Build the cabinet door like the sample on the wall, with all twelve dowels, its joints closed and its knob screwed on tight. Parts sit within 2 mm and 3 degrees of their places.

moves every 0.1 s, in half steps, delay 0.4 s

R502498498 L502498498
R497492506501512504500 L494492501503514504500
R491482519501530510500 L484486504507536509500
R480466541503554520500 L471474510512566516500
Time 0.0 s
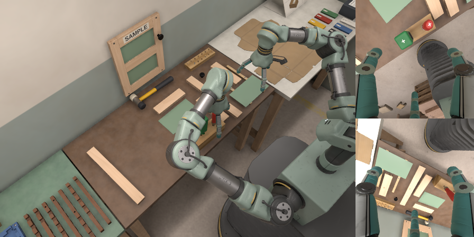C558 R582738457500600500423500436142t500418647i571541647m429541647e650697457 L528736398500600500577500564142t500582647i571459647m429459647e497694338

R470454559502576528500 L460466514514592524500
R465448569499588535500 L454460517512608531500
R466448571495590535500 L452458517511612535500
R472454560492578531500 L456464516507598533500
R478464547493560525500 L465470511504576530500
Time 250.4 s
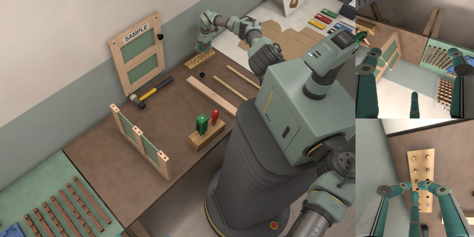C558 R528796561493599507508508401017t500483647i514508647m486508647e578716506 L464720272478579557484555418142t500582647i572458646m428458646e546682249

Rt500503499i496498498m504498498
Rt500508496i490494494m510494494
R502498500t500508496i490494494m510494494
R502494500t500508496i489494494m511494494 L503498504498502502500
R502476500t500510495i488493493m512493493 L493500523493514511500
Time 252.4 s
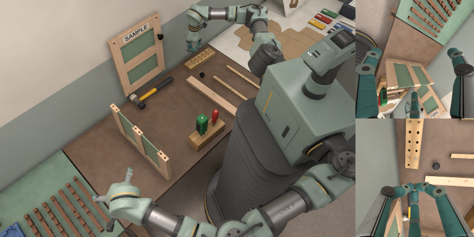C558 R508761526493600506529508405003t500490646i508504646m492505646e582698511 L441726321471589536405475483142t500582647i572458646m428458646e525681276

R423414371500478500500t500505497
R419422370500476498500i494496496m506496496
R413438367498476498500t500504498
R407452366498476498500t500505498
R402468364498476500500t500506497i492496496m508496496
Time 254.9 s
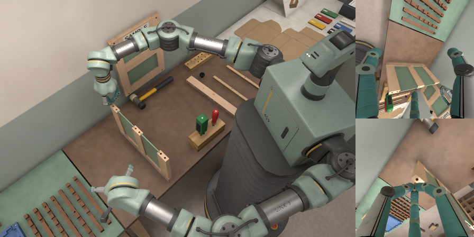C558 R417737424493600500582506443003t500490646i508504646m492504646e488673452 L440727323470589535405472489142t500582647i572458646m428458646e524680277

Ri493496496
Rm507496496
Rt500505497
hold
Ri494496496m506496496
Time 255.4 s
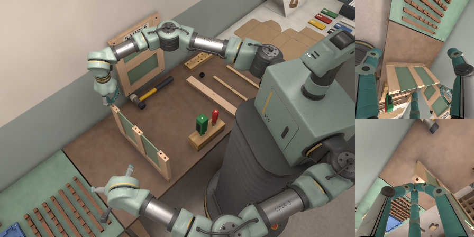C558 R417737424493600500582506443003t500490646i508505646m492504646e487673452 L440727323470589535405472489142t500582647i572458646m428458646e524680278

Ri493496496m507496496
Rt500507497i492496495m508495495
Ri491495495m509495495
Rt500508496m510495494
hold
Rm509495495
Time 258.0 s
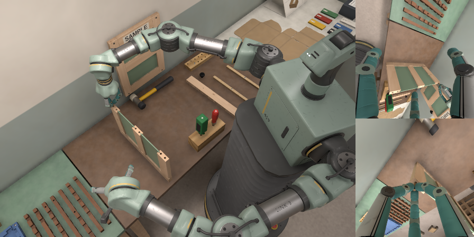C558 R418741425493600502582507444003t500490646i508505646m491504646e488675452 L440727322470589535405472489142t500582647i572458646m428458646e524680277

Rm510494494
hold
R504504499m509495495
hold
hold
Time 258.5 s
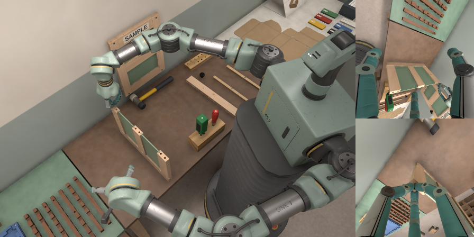C558 R418742425492600502582508444003t500490646i508505645m492504645e488675452 L440727322470589535405472489142t500582647i572458646m428458646e524680277

Rt500505498i494496497m506497497
Rt500501499i498499499m502499499
Rt500499500i501500500m499500500
Rt500498500i502501500m498501500
Rt500497500i503502500m497502500
Rt500497500
hold
Rt500498500i502501500m499501500
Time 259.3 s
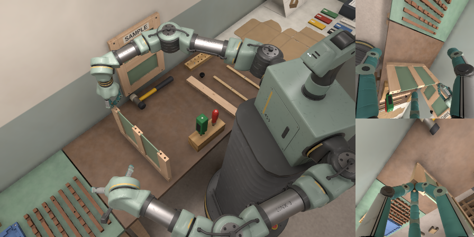C558 R418743425492600502582508444006t500489646i510505646m490505646e487676452 L440727322470589535405472489142t500582647i572458646m428458646e524680277

R506490499m498501500
R504470499t500498501i502501501m498501501
R506450501
R515434506500502500500
R532434516500506500500
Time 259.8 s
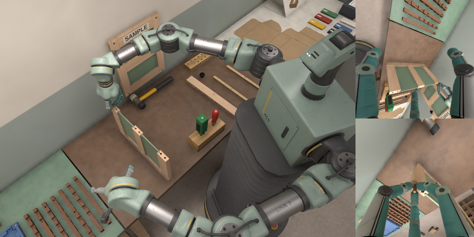C558 R418743425492600502582508444013t500485646i512507646m488507646e488676452 L440727322470589535405472489142t500582647i572458646m428458646e524680277

R564450536500512498500
R595470555498518498500
R621486574498522498500
R637494584498526498500
R642496589498528498500
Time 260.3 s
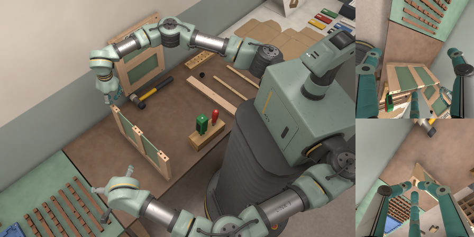C558 R421733427492600502581508441016t500484647i514508646m486508647e490670458 L440727322470589535405472489142t500582647i572458646m428458646e524680277

R642498593498528498500
R639498598498528498500
R633498603498528498500
R630498609497530496500
R625498614497530496500
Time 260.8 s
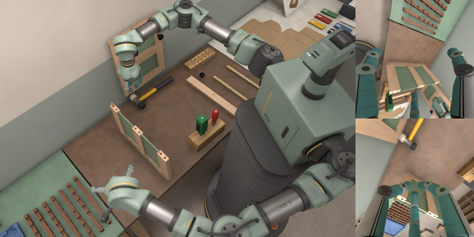C558 R446732444493600502570506428016t500484647i514508646m486508647e508670484 L440726323470589535405472490142t500582647i572458646m428458646e524680277

R622498618497528496500
R618500621498528498500
R616506621498528498500e636558548
R614516621500530498500e635560538
R608530622500530498500e631562526
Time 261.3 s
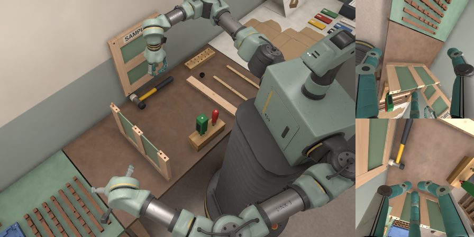C558 R471732466495600501554504416016t500484647i514508646m486508647e534677504 L440727322470589535405472489142t500582647i572458646m428458646e524680277

R604544621499530496500
R597560620499530496500
R591572619500530498500
R587584615500528498500e596544495
R583590614500528498500e583544490
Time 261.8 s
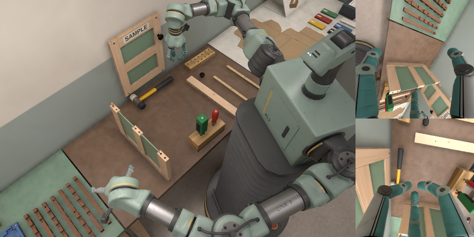C558 R495737493496600501534502406016t500484647i514508647m486508647e562689512 L440727322470589535405472489142t500582647i572458646m428458646e524680277

R580596612500528498500e571548486
R578598610500528498500e558548484
R578598610500528498500
R578598610500528498500
R580598610500530500500
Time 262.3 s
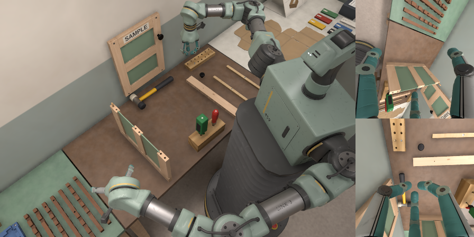C558 R509753514498600500517501401016t500484647i514508647m486508647e581698511 L440727322470589535405472489142t500582647i572458646m428458646e524680277

R580596610500530500500
R580596610502530500500e498544488
R578594610502528498500e482548486
R573592605502526498500
R568582594502524498500
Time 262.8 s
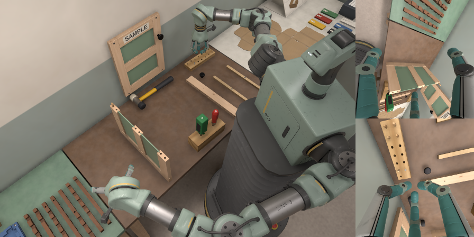C558 R524773536499600499497499400016t500484647i514508646m486508647e590706508 L440727322470589535405472489142t500582647i572458646m428458646e524680277

R553564573502518500500
R539544551502514500500
R524522529
hold
hold
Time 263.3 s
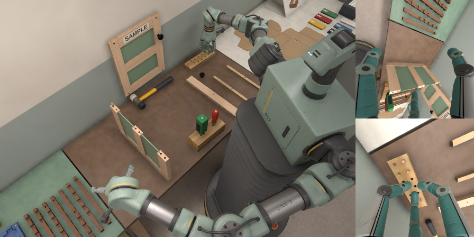C558 R538791556500600499480499402016t500484647i514508647m486508647e584714506 L440727323470589535405472489142t500582647i572458646m428458646e524680277

hold
hold
hold
hold
hold
hold
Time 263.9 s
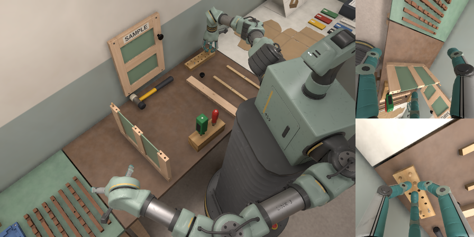C558 R540794560500600500477500403016t500484647i514508647m486508647e581716506 L440727322470589535405472489142t500582647i572458646m428458646e524680277

hold
hold
R500498498
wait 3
R502498498
R497512496502500502500
R495526493505500505500
R495536493
R499536494t500505500i497498500m504498500
R500524498t500506500i496498500m505498500
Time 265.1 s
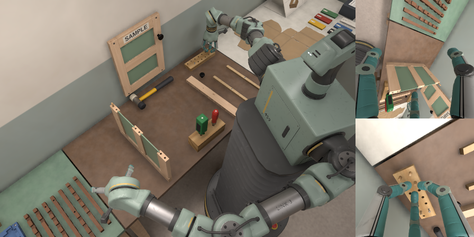C558 R539795560499600501477500403016t500484647i514508646m486508647e581716506 L440727322470589535405472489142t500582647i572458646m428458646e524680277

Ri496498500m505498500
Rt500506497i493496496m507496496
R504496497t500507496i490495495m509494495
R504478497t500506497i492496496m507495496
R502456498i493496497m507496497
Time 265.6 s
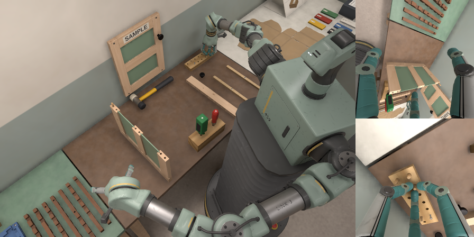C558 R539801560498600502477501403008t500489647i511506647m490506647e580720504 L440727322470589535405472489142t500582647i572458646m428458646e524680277

R499430492t500507497i491495495m509495495
R492414485500498500500e530462514
R479414465500488500500t500506497i492495496m508496496
R464420444500476500500t500505498i493496497m507497497
R447420421500466498500t500504498i494496497m506497497
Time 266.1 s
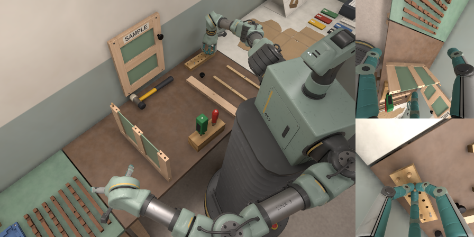C558 R539796560498600502477502403004t500490646i509505646m492505646e582717505 L440727323470589535405472489142t500582647i572458646m428458646e524680277

R432414402500460498500i495497497m505497497
R424408389500458498500t500503499i496497498m504498498e500456514
R421406384498456500500t500502499i497498498m503498498e486456516
R421404384498456500500m503499498e474458516
R421404384498456500500t500502499i497499499m502499499e458454518
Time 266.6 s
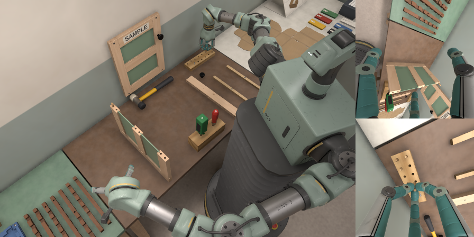C558 R531780549498600502492502400004t500490646i509505646m492505646e589709507 L440727322470589535405472489142t500582647i572458646m428458646e524680277

R421406384498456498500e446452518
R421406384498454498500m503499499e434452517
R421404382498454498500i496498498e421452515
R421406382500454500500i497498498
R419408380500454500500
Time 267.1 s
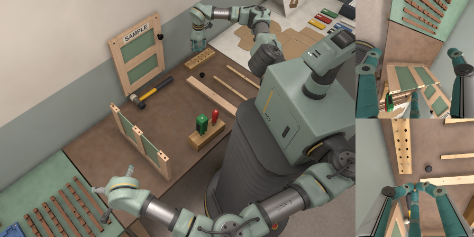C558 R514762526498600502521502402005t500490646i509505647m491505646e585700510 L440727322470589535405472489142t500582647i572458646m428458646e524680277

R417414380500454500500m502499499
R412426377498454500500i498498499
R408438374498454500500
R403452370498454500500
R399466369498454500500
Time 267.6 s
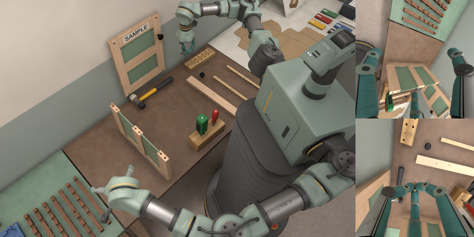C558 R498744503498600501551502414005t500490646i509505646m491505646e569690513 L440727322470589535405472489142t500582647i572458646m428458646e524680277

R397478369500456500500
R397488369500456500500
R395492369500456500500e355452427
R393496370498456500500e357456417
R391496372498456502500e364456406
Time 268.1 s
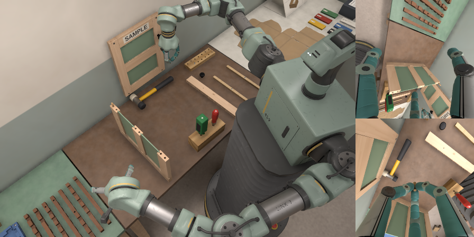C558 R478735478498600500575501434005t500490646i510505646m491505646e543681508 L440727322470589535405472489142t500582647i572458646m428458646e524680277

R390496374498456502500e368466395
R386496379498454502500
R382496381498454502500
R382496381498454502500
R383496383498456502500
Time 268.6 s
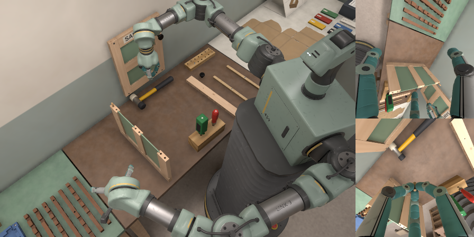C558 R456735453499600499591501459005t500490646i510505646m491505646e516672492 L440727322470589535405472489142t500582647i572458646m428458646e524680277

R390496390500458502500i497499498
R402500405500460502500
R430510429500472502500
R457522455i496498498
R481520478m503498498
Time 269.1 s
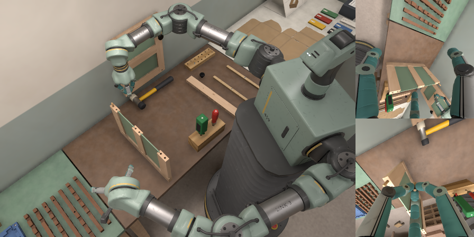C558 R432734430499600498599500489005t500490646i510505646m491505646e494670466 L440727322470589535405472489142t500582647i572458646m428458646e524680277

Rt500503499i495497498m504498498
hold
Rt500503498
Ri496498498
Rt500502499i497498498m502499499
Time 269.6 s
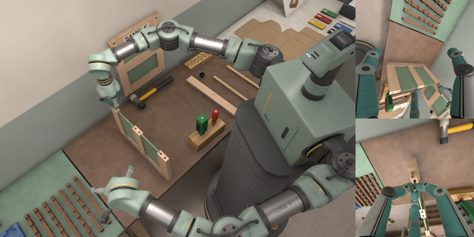C558 R422738420499600498600501502005t500490646i509505646m491505646e487672451 L440727322470589535405472489142t500582647i572458646m428458646e524680277

Rm503499499
Rt500503499i495497497m504498498
Rt500504498
hold
hold
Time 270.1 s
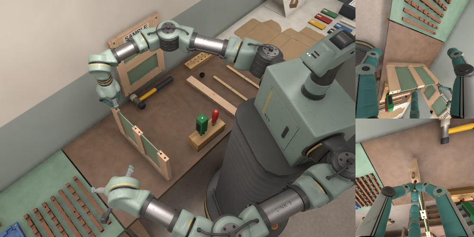C558 R422738420499600498600501502005t500490646i509505646m491505646e487672451 L440727322470589535405472489142t500582647i572458646m428458646e524680277

hold
hold
R506496497
hold
hold
R506496499
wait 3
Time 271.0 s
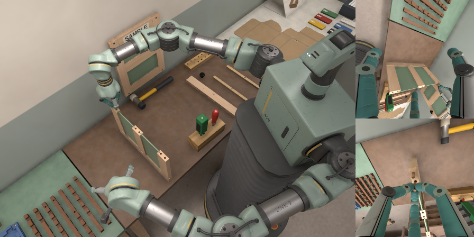C558 R422738420499600498600501501004t500490646i509505646m491505646e487672451 L440727322470589535405472489142t500582647i572458646m428458646e524680277

R506502499497500496500
R508510497495498495500
R508516497495498495500
R506520497
R506518499498500498500
R504516499
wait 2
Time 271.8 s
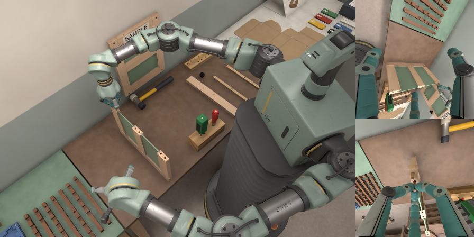C558 R422740420502600496600499502004t500490646i509505646m491505646e487674450 L440727322470589535405472489142t500582647i572458646m428458646e524680277

Ri495497497m505497497
Rt500504498i494496497m506497497
hold
hold
Rt500505498m507496497
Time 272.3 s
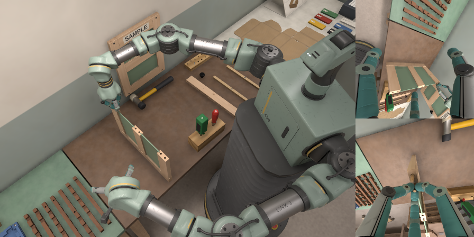C558 R422742420502600495600498502004t500490646i509505646m491505646e487675450 L440726322470589535405472489142t500582647i572458646m428458646e524680277

hold
hold
R506496499
R506492499t500504498i494497497m505497497
R506488499t500503498i495497497
R504486499t500503499i496498498m504498498
R504486499498500502500
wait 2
Rt500502499i497498499m504498498
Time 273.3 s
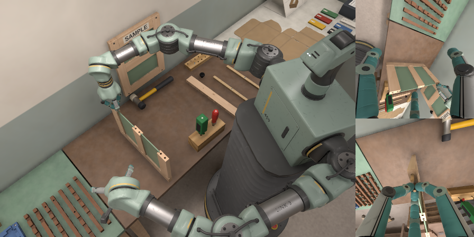C558 R422742420502600495600498502004t500490646i509505646m491505646e487675450 L440727322470589535405472489142t500582647i572458646m428458646e524680277

R506494497i498499499m503498498
Rt500501499m502498498
Ri499500499m501499499
Ri499500500
Rt500502499i497499499m503498499
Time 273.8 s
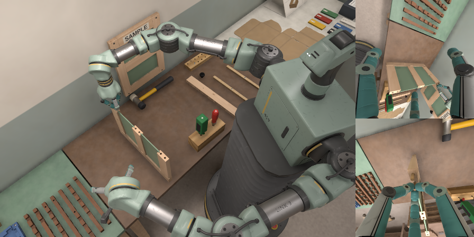C558 R422741420501600494600499502004t500490647i509505646m491505647e487674451 L440727322470589535405472489142t500582647i572458646m428458646e524680277

Rt500504498i495497497m505497497
Ri494497497
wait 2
R506502499502500500500
R506508499
R506512499
R506516497502500498500t500504498i494498497m505497498
Ri494497497
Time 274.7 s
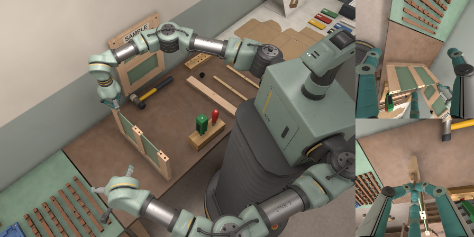C558 R422741420501600495600499502003t500491646i508504646m492504645e487674451 L440727322470589535405472489142t500582647i572458646m428458646e524680277

Ri495498497m504498498
Rt500501499i498499499m501499499
R506510499t500499500i501500500m499500500
Rt500498500i502501500m498501500
Rt500497500i503502500m498502500
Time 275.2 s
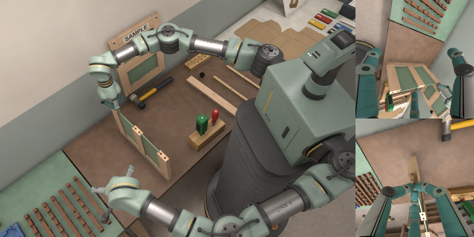C558 R422742420502600495600498502003t500491646i508504645m492504645e487675450 L440726322470589535405472489142t500582647i572458646m428458646e524680277

Rt500497500i503502500m497502500
hold
Rt500498500
R504492499t500498501i502501501m499501501
R504472499m499501501
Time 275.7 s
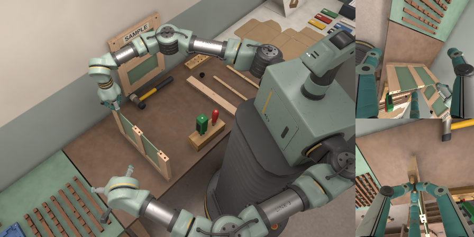C558 R422744420503600495600497502010t500487646i511506645m489506646e487676450 L440727322470589535405472489142t500582647i572458646m428458646e524680277

R506450499i501501501
R515436504500502502500t500499500m499501500
R528434514500506500500
R551450533502514500500
R576470554502520500500
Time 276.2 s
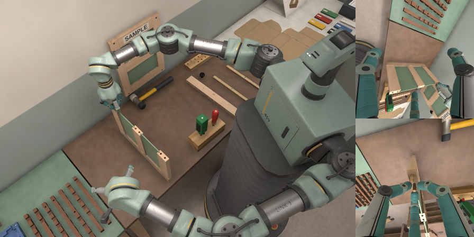C558 R422739420502600495600498502015t500484647i514507647m487508647e487674450 L440727322470589535405472489142t500582647i572458646m428458646e524680277

R603488574502528500500
R621496588502532502500
R633496599502536502500
R636496604504538501500
R634496608504538499500
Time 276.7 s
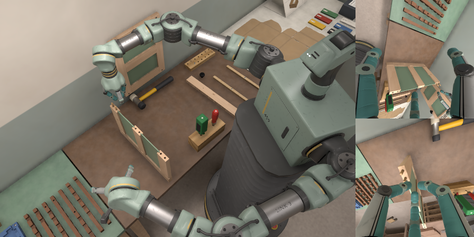C558 R432732428502600496600498493017t500484647i514508647m486508646e494669465 L440727322470589535405472489142t500582647i572458646m428458646e524680277

R631498611504540499500
R623498616502540500500
R618498621502538500500
R615498627502538500500
R611500630504538501500
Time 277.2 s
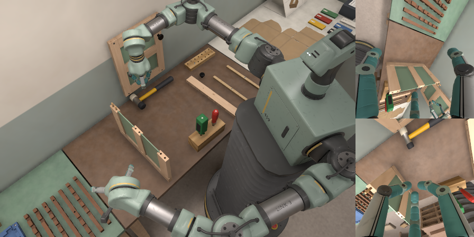C558 R460732451499600498594500465017t500484647i514508647m486508646e515672492 L440727322470589535405472489142t500582647i572458646m428458646e524680277

R607506632504538501500
R605512631504540501500e631562540
R601526631502540502500e629562530
R597540630502540502500
R591558629502540502500
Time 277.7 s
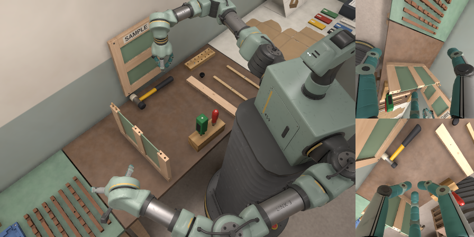C558 R479733474498600500583502444017t500484647i514508647m486508646e543681508 L440727323470589535405472489142t500582647i572458646m428458646e524680277

R584570628502540502500
R580582624502540502500e594546497
R575590621503538504500e584548492
R573594619503538504500e571552488
R571598619503538504500e561552485
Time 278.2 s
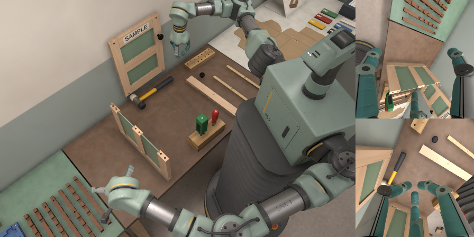C558 R497741501497600501564503423017t500484647i514508647m486508646e568692512 L440727322470589535405472489142t500582647i572458646m428458646e524680277

R571596619503538504500e548552483
R571598617503538504500e536554481
R571596617503538504500e524556481
R571598617503538504500
R573598617503538504500
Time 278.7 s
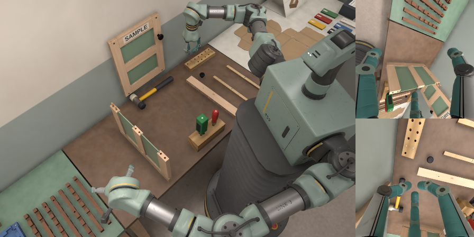C558 R511760525495600503542505409017t500484647i514508647m486508646e584702510 L440727322470589535405472489142t500582647i572458646m428458646e524680277

R571596617503538506500
R568590612503536506500
R563582602503534506500
R550566580503528504500
R536546558502520502500
